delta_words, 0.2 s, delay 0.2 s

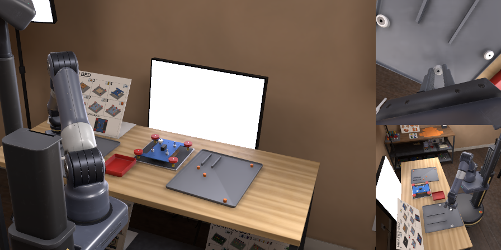R -512 930 1673, 0 100 0, 91 0 42, 22. Base. Camera 976, 1 42 91, 100 -3 0

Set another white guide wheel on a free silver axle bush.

R right 59 up 53 away 17 cw 6 close 22 B500500500
